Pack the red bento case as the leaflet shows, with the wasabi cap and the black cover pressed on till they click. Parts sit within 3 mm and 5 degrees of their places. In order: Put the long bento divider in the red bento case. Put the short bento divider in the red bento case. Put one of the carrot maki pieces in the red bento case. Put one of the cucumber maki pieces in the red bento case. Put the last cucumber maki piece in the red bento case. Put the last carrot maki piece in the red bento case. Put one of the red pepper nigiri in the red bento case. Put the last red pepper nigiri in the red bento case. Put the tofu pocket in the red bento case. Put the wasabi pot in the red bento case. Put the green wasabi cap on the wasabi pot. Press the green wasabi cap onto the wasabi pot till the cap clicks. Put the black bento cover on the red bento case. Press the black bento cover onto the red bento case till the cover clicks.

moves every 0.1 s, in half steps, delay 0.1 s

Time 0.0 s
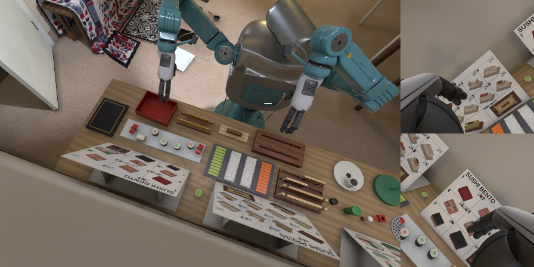C567 R484665365500600500479500402096t515488623i521606624m504606625e488640457 L580639325500600500522500598096t515512623i521394624m504394625e647627338

hold
B499497499
B498489496
B496478492
B494467489
B491457486
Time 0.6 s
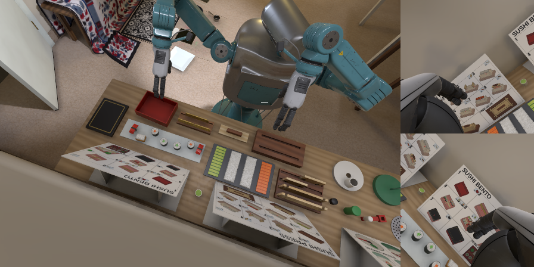C567 R478665369500600500477500403096t515488623i521606624m504606625e484640460 L572639327500600500523500597096t515512623i521394624m504394625e641627339

B490450483
B488444480
B487439479
B487436479
B487436478
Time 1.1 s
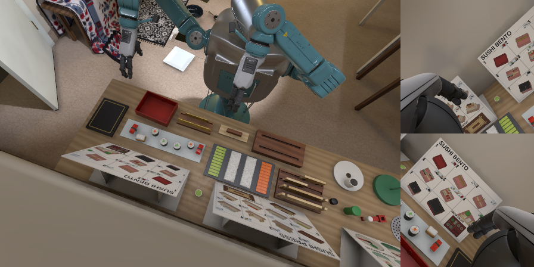C567 R445665392500600500470500405096t515488623i521606624m504606625e460640481 L536639344500600500530500595096t515512623i521394624m504394625e609627350

B487438478
B488441480
B489446482
B490453484
B492462486
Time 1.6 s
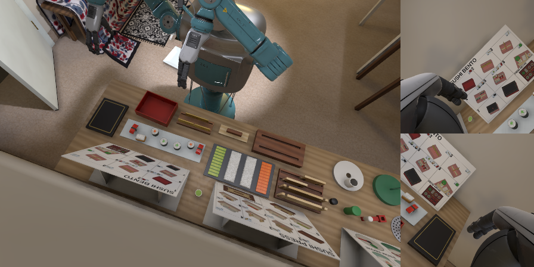C567 R412665419500600500463500407096t515488623i521606624m504606625e433640507 L499639364500600500537500593096t515512623i521394624m504394625e571627364

B494472490
B497482493
B499492497
hold
hold
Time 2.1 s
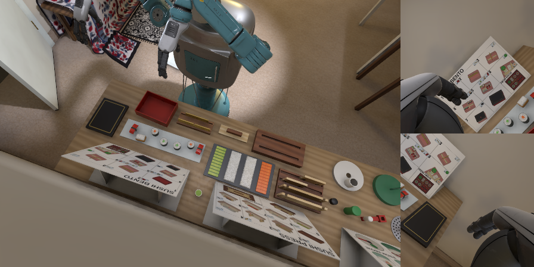C567 R401665429500600500460500408096t515488623i521606624m504606625e423640519 L487639371500600500540500592096t515512623i521394624m504394625e556627372

hold
hold
hold
hold
R498518493500486500500 L508522497t500498501i500502501m500502500e517504489
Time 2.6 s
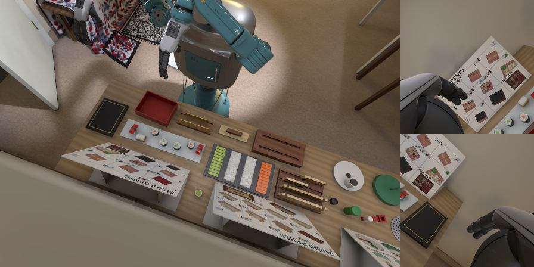C567 R402665429500600500460500408096t515488623i521606624m504606625e423640519 L487639371500600500540500592096t515512623i521394624m504394625e556627371

R494536487500472500500 L514548490t500493501i500507501m500508500e536506479
R492546482500464500500 L523574485500498500500t500489501i500511501m500512500e553508473
R492546482500462500500 L529588481t500488500i500513500m500512500e564504477
R492546482500462500500 L533596481500496500500t500488500i500511500m500512500e565504480
R492546482500462500500 L533598481t500488500i500512500m500512500e554516476
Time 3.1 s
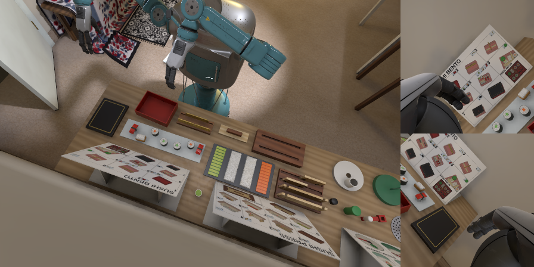C567 R400675425500600500487500401096t515488623i521606624m504606625e415649516 L492655368500600499539501592078t516500624i521408625m504406625e566629367

R492548482500462500500 L532598482502498501500t500487500i500512500m500512500e544532470
R493550480500462500500 L533600481503498499500t500487500i500512500m500512500e536542467
R491548479500462500500 L531600480t500489500i500512500m500512500
R492546482500462500500 L531598482500498500500t500490500i500512500m500512500
R492548482500464500500 L532598482500496500500t500491500i500512500m500512500
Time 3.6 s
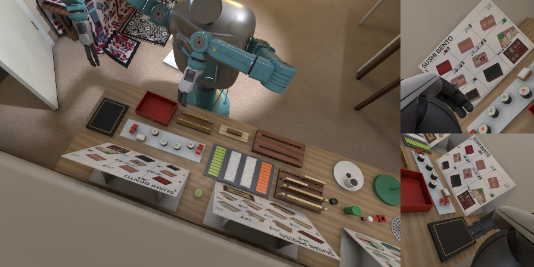C567 R398687420500600499522499402096t515488623i521606624m504606625e407659510 L501682363500600500537500593042t515482624i521426626m504425625e578637359

R492548482502464501500 L533598481500496500500t500491500i500508500m500511500
R492548482502462501500 L531598480t500491500i500506500m500505500e528550478
R492548482499462502500 L531598480500498500500t500501500i500502500m500501500
R492546482500462500500 L531598482t501490497i500510497m500505498
R492546482500462500500 L530592484500498500500t500499500i500502500m500502500
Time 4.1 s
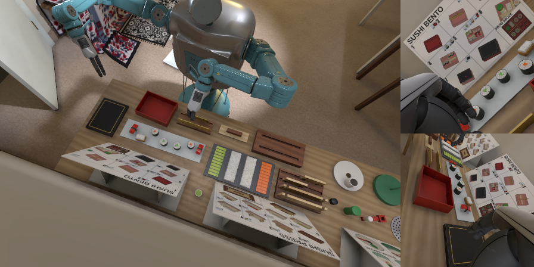C567 R396700415500600500554500416096t515488623i521606624m504606625e400669501 L510708358500600500535500594022t515473624i521436626m504435625e585651353

R494544483500466500500 L525576486t500493499i500504499m500502499
R495538485500470500500 L519552490500498500500t501482494i499510496m500505498
R497522492500482500500 L510526495t499501500i500498500m500499500
L503510499t501493498i500504499m500503500
R500500500501500503500 Lt499510504i501492503m500497502
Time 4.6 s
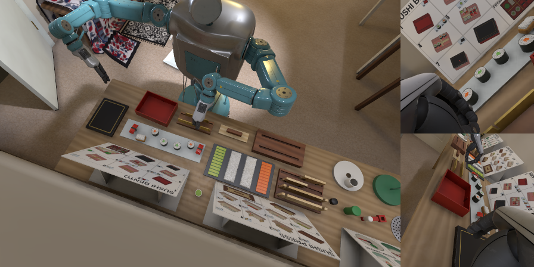C567 R395709412501600499573499431096t515488623i521606624m504606625e396680490 L515723355500600500534500594004t516461622i521444623m504440624e590662350

R500500500
hold
L500502500
L500516500t500501500i500499500
L500534500500498500500
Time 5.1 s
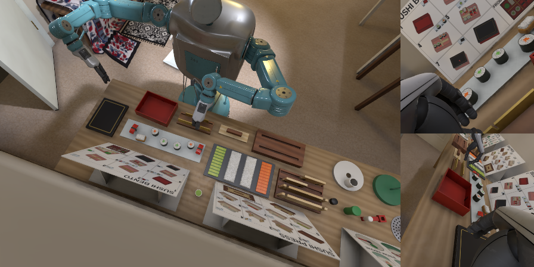C567 R395709412500600500573500431096t515488623i521606624m504606625e396680490 L514723355500600500533500594016t515469625i521438625m504438625e589662350

L500538500
L498532499
L500528500
L500526500
L500516500
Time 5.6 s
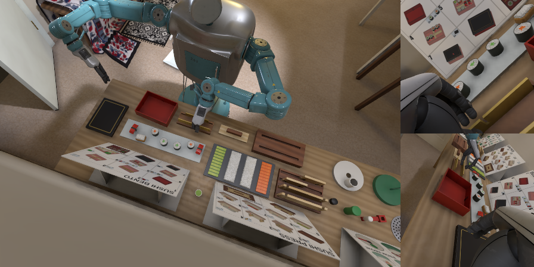C567 R395709412500600500573500431096t515488623i521606624m504606625e396680490 L514732355500600500533500595016t515469625i521438625m504438625e588667349

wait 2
Lt500497500i500502500m500503500
Lt500494500i500504500m500505500
Li500504500m500505500
Lt500495500i500505500m500505500
Lt500495500i500505500m500505500
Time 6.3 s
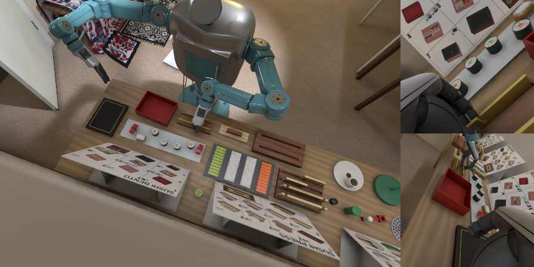C567 R395709412500600500573500431096t515488623i521606624m504606625e396680490 L514733355500600500533500595008t515465625i521441625m504442626e588668349

Lt500495500i500505500m500505500
Lt500495500i500505500m500505500
Lt500496499i500502499m500502499
Lt501488495i499506497m500504497
Lt502481492i499510495m500506496
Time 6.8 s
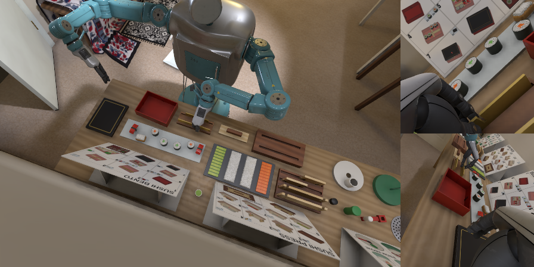C567 R395709412500600500573500431096t515488623i521606624m504606625e396680490 L514733355500600500533500595001t515462626i522446626m504446626e588668349

L500498500t502479491i499512495m500507496
L500484500m501508496
L500468500t502481492
L500456500503500499500
L496448500505502498500e506464507
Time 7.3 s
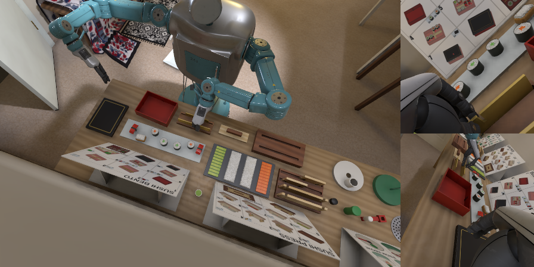C567 R395709412500600500573500431096t515488623i521606624m504606625e396680490 L514730355500600500533500595000t515460624i522446625m504446625e588667349

L479444505510502495500e485462507
L458448514515502493500e464464504
L432472526517504494500e431482501
L414496534515504493500e407494503
L407508537515504493500e396506508
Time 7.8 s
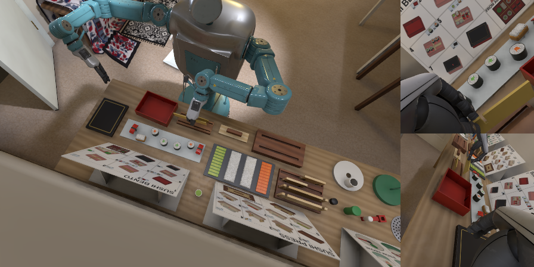C567 R395709412500600500573500431096t515488623i521606624m504606625e396680490 L506718359504599510534489593000t515459624i522446625m505446625e581659350

L407508537515504495500e401510513
L407510537515502495500e405512519
L407510535515502495500e406512526
L407508535515504495500e413514531
L412508535514504497500e418518535
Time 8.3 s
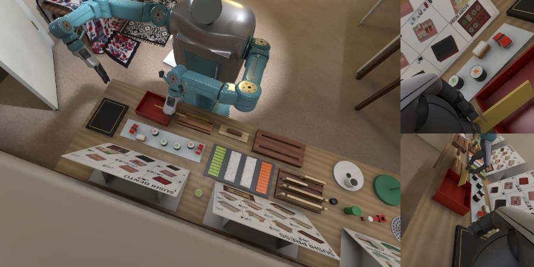C567 R395709412500600500573500431096t515488623i521606624m504606625e396680490 L482720369511596524536474590000t515459624i522446625m505446625e554661354

L429506529511502498500e434514533
L449506521509502499500
L472504511
hold
hold
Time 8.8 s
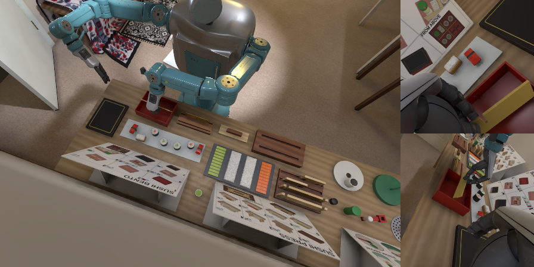C567 R394709412500600500573500431096t515488623i521606624m504606625e396680490 L465722376515593533537464586000t515459624i522446625m505446625e539664362

hold
hold
hold
L501498498
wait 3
L502504501498494512500t503482493i498513495
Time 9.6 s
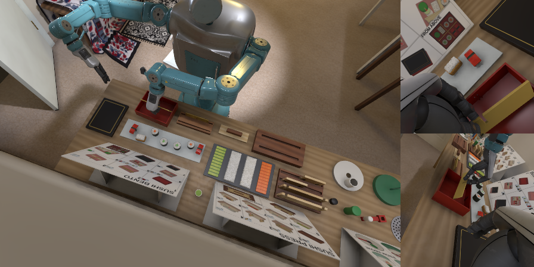C567 R395709412500600500573500431096t515488623i521606624m504606625e396680490 L465721375514593533537464586000t515459624i522446625m505446625e539664361

L503506503496490522500
L505508504498492516500
L501508503
L497506501
L496504500
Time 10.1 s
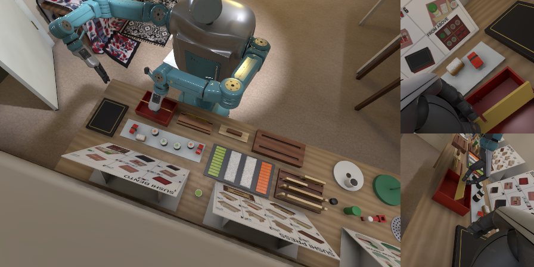C567 R394709412500600500573500431096t515488623i521606624m504606625e396680490 L465723376503595532536470588000t515460624i522446625m505446625e543665359

L500506500502500505500
L502510501503500508500
L503512499
L500514500
L500512500
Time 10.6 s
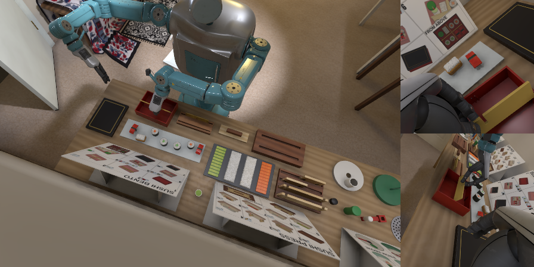C567 R395709412500600500573500431096t515488623i521606624m504606625e396680490 L465725376499594533537470588000t515460624i522446625m505446625e544667358

L500508500
hold
hold
L499504497
L499504497497500501500
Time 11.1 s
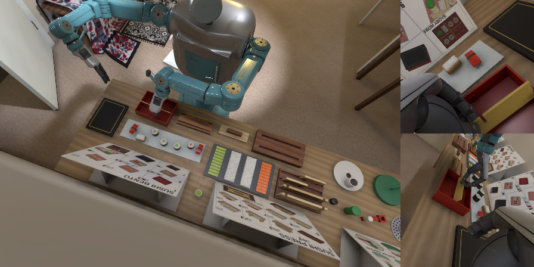C567 R395709412500600500573500431096t515488623i521606624m504606625e396680490 L465727376499594533537470588000t515460624i522446625m505446625e544668358

L501500503487502506500
L505498510477502510500
L506500513472500513500e496480505
L506502513469500514500e490478509
L505506515467500513500
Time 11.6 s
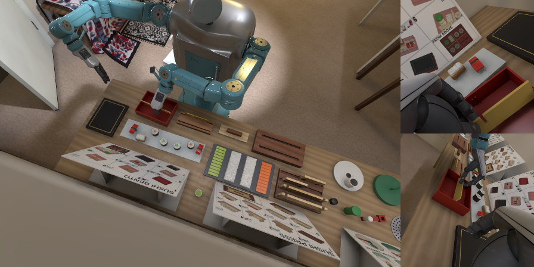C567 R395709412500600500573500431096t515488623i521606624m504606625e396680490 L466727377492598517539488591000t515460624i522446625m505446625e544666358

L506508513472500511500e484504509
L503506508483500506500
L501502503
hold
hold
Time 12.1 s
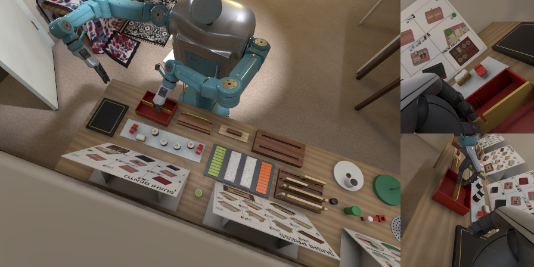C567 R395709412500600500573500431096t515488623i521606624m504606625e396680490 L466728378486599500540506592000t515460624i522446625m505446625e541665360

L500494500e503506497
L500488500499500502500e507510494
L499482502e507510494
L500476500502500501500e506504496
L499478497508500497500e508500495
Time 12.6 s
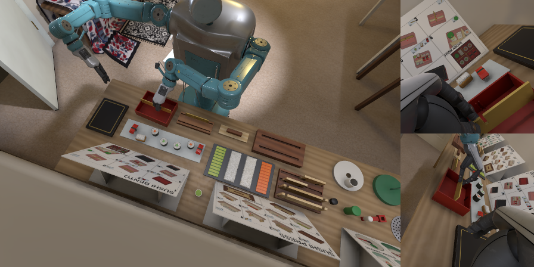C567 R395709412500600500573500431096t515488623i521606624m504606625e396680490 L466725378485599500540506592000t515460624i522446625m505446625e542667359

L498482493515500493500
L497488490526500488500
L496492488533500487500
L495496485535500486500
L495498485534500485500
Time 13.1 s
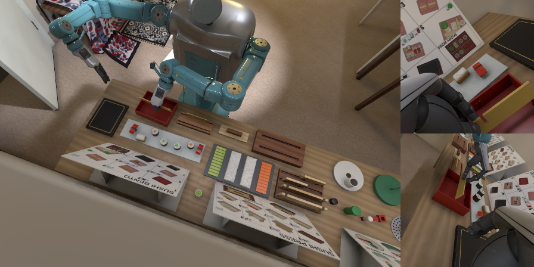C567 R395709412500600500573500431096t515488623i521606624m504606625e396680490 L466721377493598520539484591000t515460624i522446625m505446625e545668357

L497498492523500491500
hold
hold
hold
L500504500494500500500
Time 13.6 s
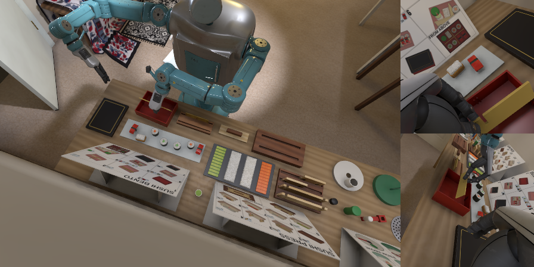C567 R395709412500600500573500431096t515488623i521606624m504606625e396680490 L465721376498594533538470587000t515460624i522446625m505446625e545670357

L500508500490500498500
L500510500492500499500
L500510500
L497506501
L497504501
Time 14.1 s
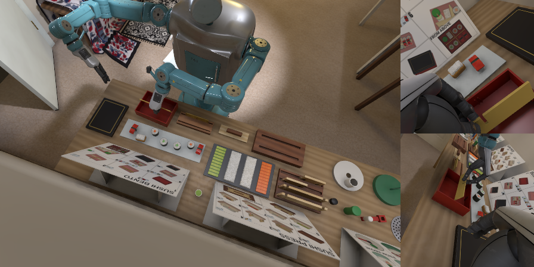C567 R395709412500600500573500431096t515488623i521606624m504606625e396680490 L466723376499596528538474589000t515460624i522446625m505446625e544670357

L498506499503500503500
L503510499503500508500
L503512499t504482493i498513494m500507497
L502514501
L500512500
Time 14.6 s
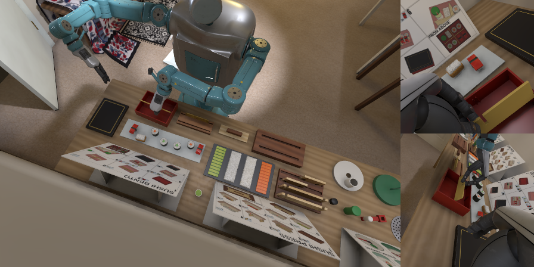C567 R395709412500600500573500431096t515488623i521606624m504606625e396680490 L465725376495595530539474589000t515460624i520446625m505446625e546672356

hold
L501504498
hold
L499504497
L499504497498500499500e499492502
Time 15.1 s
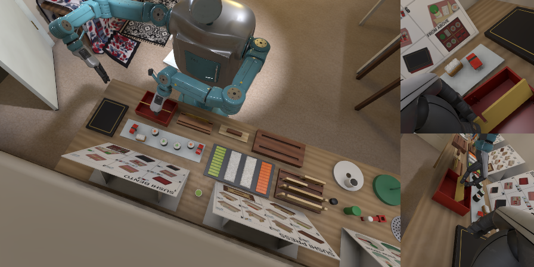C567 R395709412500600500573500431096t515488623i521606624m504606625e396680490 L465726376495595530539474589000t516460624i519446625m504447625e546673356

L501502503488500504500
L505502510477500510500
L507502515469500514500t502482493m500505498
L507502515467500513500
L508504514470500512500
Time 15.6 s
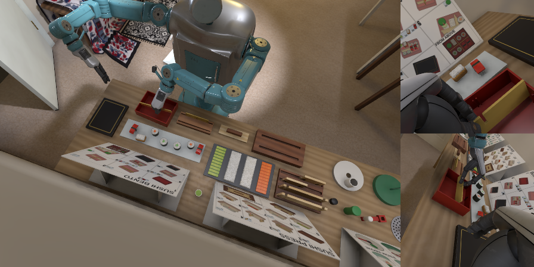C567 R394709412500600500573500431096t515488623i521606624m504606625e396680490 L466727377488599513540493591000t516460624i519446625m504447625e545671357

L506506513472500511500
L503506508482500508500
hold
hold
L504498501503500499500
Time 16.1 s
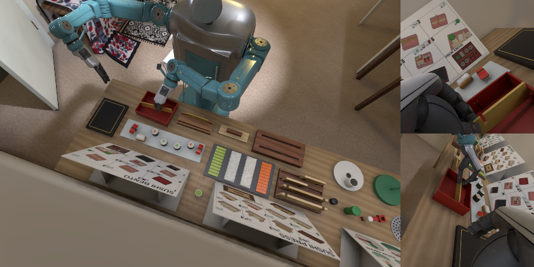C567 R395709412500600500573500431096t515488623i521606624m504606625e396680490 L466727378481598496540511591000t516460624i519446625m504447625e542670359

L504492501
L504482500e505484498
L503476499504500500500e507480498
L499476497510500497500t501482493i501514494
L497480492517500494500
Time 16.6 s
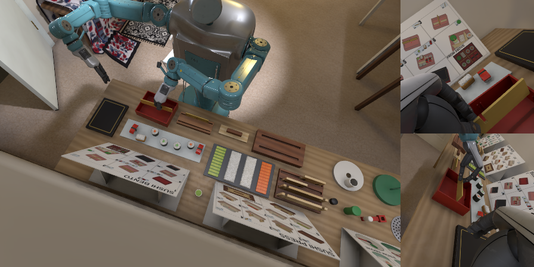C567 R395709412500600500573500431096t515488623i521606624m504606625e396680490 L467724379482598499540508591000t516460624i519446625m504447626e543667358

L496488488526500488500
L494494487533502487500
L495496485535500486500i497512495m500507496
L494498487534500485500
L497498490521500491500
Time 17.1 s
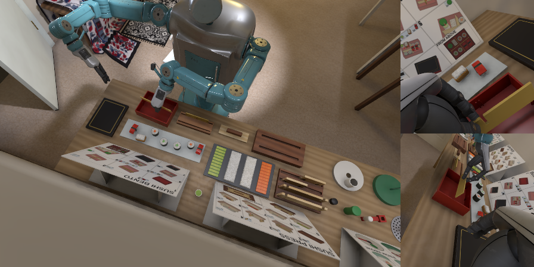C567 R395709412500600500573500431096t515488623i521606624m504606625e396680490 L466721376493597525539480590000t515460624i522447625m504446626e547669356

hold
Li500514494m501506497
hold
hold
L498504499502504501500
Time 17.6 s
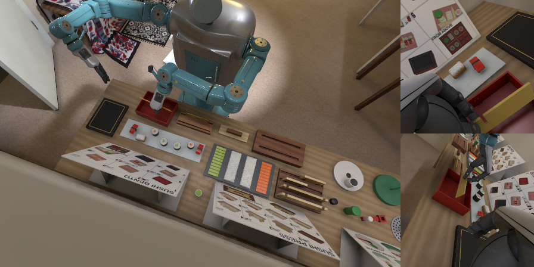C567 R395709412500600500573500431096t515488623i521606624m504606625e396680490 L466721376496595531539473588000t515460624i522447625m504446626e547670356

L496508500503506499500t501482493i498512495
L496510500
L498508499
L499506502
L497504501
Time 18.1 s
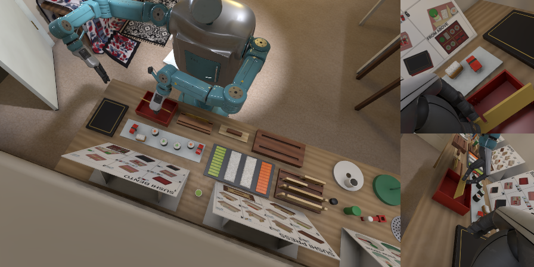C567 R394709412500600500573500431096t515488623i521606624m504606625e396680490 L466723376497595532541472587000t515460624i522447625m504446626e546671356

L499506502502500505500
L503508499503500508500
L503512499
L501514498
L500512500
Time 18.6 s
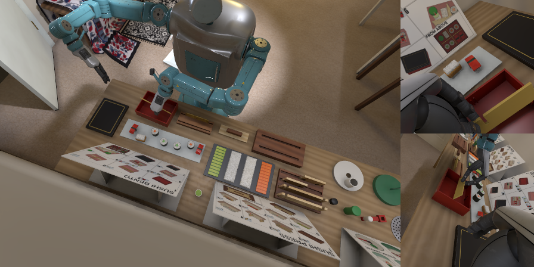C567 R395709412500600500573500431096t515488623i521606624m504606625e396680490 L466725376494594533542472587000t515460624i522447625m504446626e548673355

L500508500
L500504500
hold
L499502497
L499502497498500499500
L501500503488502504500
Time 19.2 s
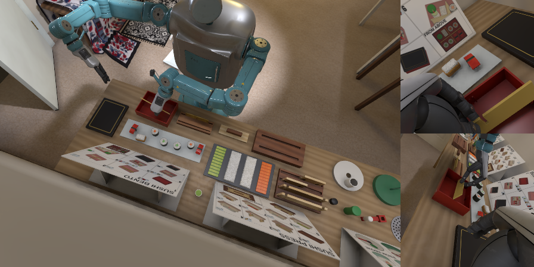C567 R395709412500600500573500431096t515488623i521606624m504606625e396680490 L465726376493594533542472587000t515460624i522447625m504446626e548674355

L505498510477502510500i498512494m501508495e500482500
L508500514470500512500
L508502514467500513500
L505504515469500514500
L505506515472500513500
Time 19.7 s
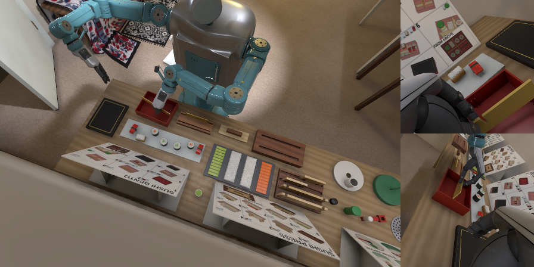C567 R395709412500600500573500431096t515488623i521606624m504606625e396680490 L466727377486598513544494590000t515460624i522447625m505445626e547671356

L503504510483500506500
hold
L500502500500500500500
hold
hold
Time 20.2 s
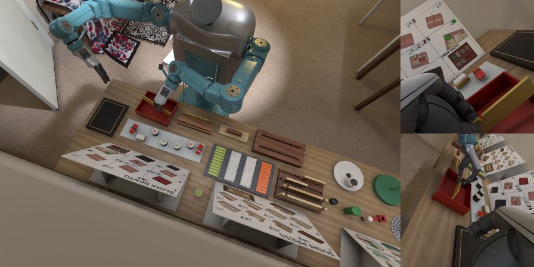C567 R395709412500600500573500431096t515488623i521606624m504606625e396680490 L467727379480598501544509590000t515460624i522447625m505446625e545671357

L501494498
L501488498
L500480500
L500476500501500498500e499480504
L499478497506500496500
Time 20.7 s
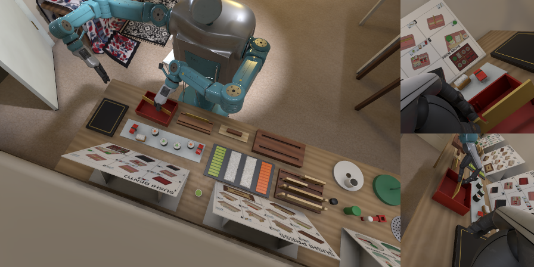C567 R395709412500600500573500431096t515488623i521606624m504606625e396680490 L467725379480598501544508590000t515460624i522447625m505446625e546670357

L498480493515500493500
L498488489526498488500
L495494485533498487500
L495496485535500486500
L494496487535500486500t503482493m500507497
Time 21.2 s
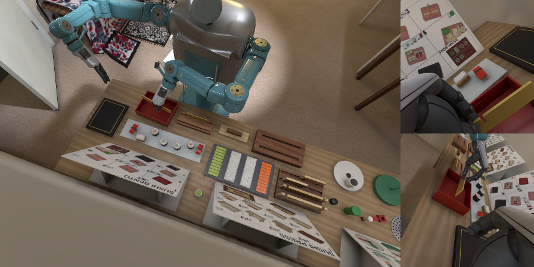C567 R395709412500600500573500431096t515488623i521606624m504606625e396680490 L467721377487598517543490590000t515460624i522447625m505446625e548669356

L497498492523500491500
L499498497
hold
hold
L496504499498496484500
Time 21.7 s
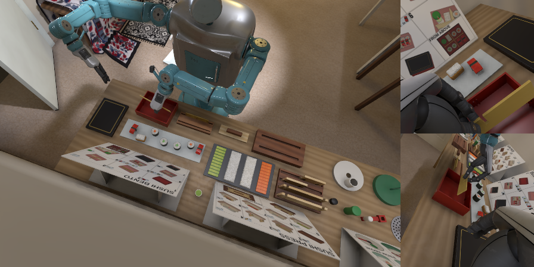C567 R395709412500600500573500431096t515488623i521606624m504606625e396680490 L466720376493594533542472586000t515460624i522447625m505446625e549671355

L494506498494492472500
L494508500495494474500
L498512499497496486500
L501508498498498493500
hold
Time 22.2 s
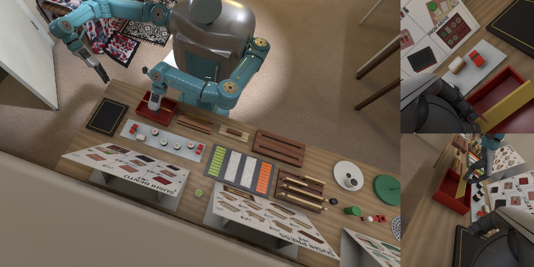C567 R394709412500600500573500431096t515488623i521606624m504606625e396680490 L466722376507595531533469589000t515460624i522447625m504446625e541669360

hold
L497500503
L494502504
L494502504
L497502501499500502500
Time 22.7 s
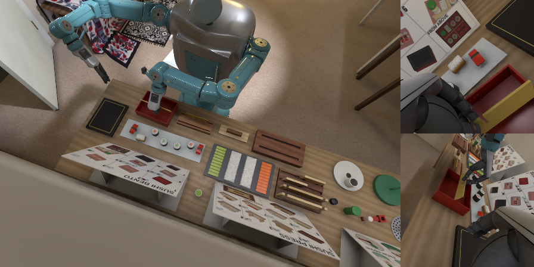C567 R395709412500600500573500431096t515488623i521606624m504606625e396680490 L465723376508595530533468589000t515460624i522447625m504446625e540669360

L500502500500500504500e506498496
L502504501504500506500e514498492
L503506499504502506500
L503506499502502505500
L503508499500500504500
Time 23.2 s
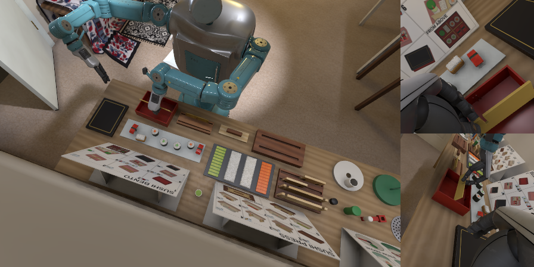C567 R395709412500600500573500431096t515488623i521606624m504606625e396680490 L465724376505595532534468588000t515460624i522447625m504446625e541669359

L500508500
hold
L500502500
L500500500
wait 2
L500504500503500499500
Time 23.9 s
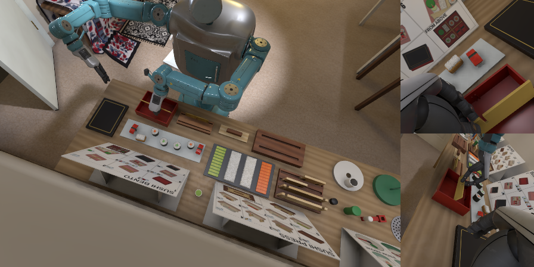C567 R395709412500600500573500431096t515488623i521606624m504606625e396680490 L465725376503595532535469588000t515460624i522447625m504446625e542670359

L500506500
L500506500
L501506498
hold
L501502498
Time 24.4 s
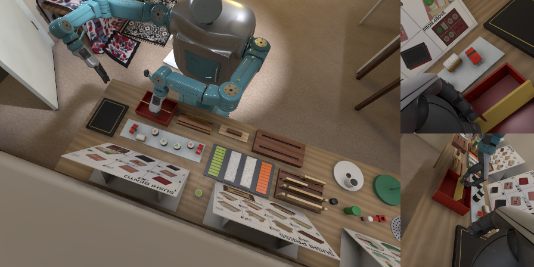C567 R395709412500600500573500431096t515488623i521606624m504606625e396680490 L465726376504594533535468588000t515460624i522447625m504446625e542671358

L499502497
L499502497497500501500
L500500504489500506500
L505498510477500510500
L506498513470500512500
